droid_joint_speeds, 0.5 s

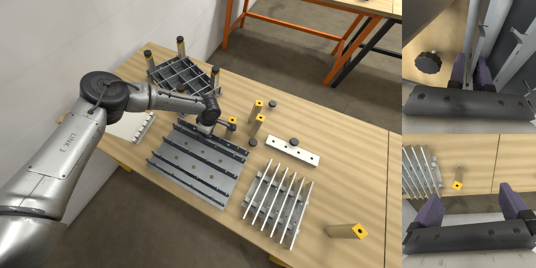R joints -32 127 15 101 119 -64 20, 480 -450 310, 0 0 -100, 0 -100 0, 94. L joints 84 23 -117 75 93 -60 -44, 588 151 41, 0 0 -100, -99 11 0, 18. Torso joints 373. Base. Head 23 60. Camera 221 26 705, 46 19 -87, 39 -92 0

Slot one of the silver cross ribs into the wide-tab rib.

[0.00, 0.00, 0.00, 0.00, 0.00, 0.00, 0.00, 0.00, 0.00, 0.00, 0.00, 0.01, -0.01, 0.00, 0.01, 0.81, 0.000, 0.000, 0.000, 0.000, 0.00, 0.00]
